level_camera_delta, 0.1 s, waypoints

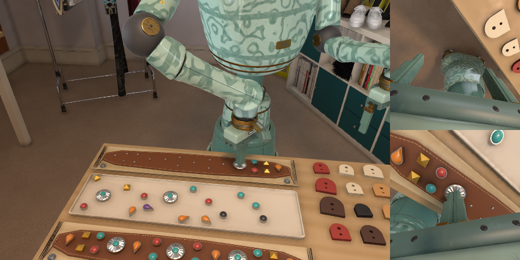R 127 587 698, 0 100 0, -73 0 -68, 0. L 544 527 791, 0 100 0, -88 0 -48, 110. Base. Camera 628, 0 57 82, 100 1 0

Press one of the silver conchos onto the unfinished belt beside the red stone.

R499503500500500500500 L500500500
